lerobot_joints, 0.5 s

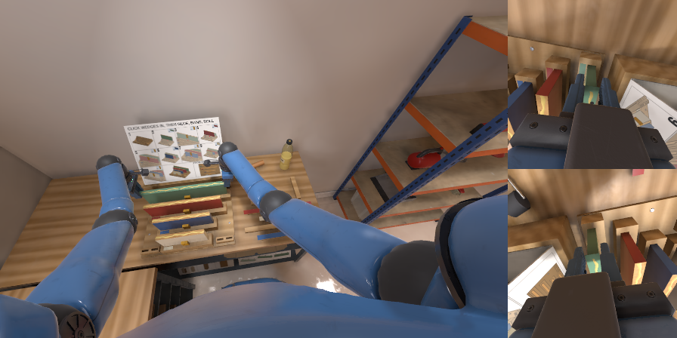R joints -24 40 46 7 -83 113, 605 48 146, -1 14 -99, -100 0 1, 26. L joints 25 41 44 0 -85 65, 606 462 144, 0 0 -100, 100 0 0, 26. Torso joints 829. Base. Camera 102 -11 933, 58 -9 -81, -15 -99 0
{"right_j1.pos": -23.8, "right_j2.pos": 40.1, "right_j3.pos": 45.8, "right_j4.pos": 7.5, "right_j5.pos": -83.1, "right_j6.pos": 113.0, "right_grip.pos": 27, "left_j1.pos": 25.1, "left_j2.pos": 41.2, "left_j3.pos": 43.7, "left_j4.pos": 0.0, "left_j5.pos": -84.7, "left_j6.pos": 65.1, "left_grip.pos": 27, "t1.pos": 828.9, "forward.pos": 0.0, "left.pos": 0.0, "turn_left.pos": 0.0}

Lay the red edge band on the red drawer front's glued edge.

{"right_j1.pos": -23.2, "right_j2.pos": 38.0, "right_j3.pos": 54.4, "right_j4.pos": 7.5, "right_j5.pos": -89.5, "right_j6.pos": 113.2, "right_grip.pos": 38, "left_j1.pos": 24.3, "left_j2.pos": 38.7, "left_j3.pos": 53.0, "left_j4.pos": 0.0, "left_j5.pos": -91.5, "left_j6.pos": 65.8, "left_grip.pos": 38, "t1.pos": 828.8, "forward.pos": 0.0, "left.pos": -0.1, "turn_left.pos": 0.0}
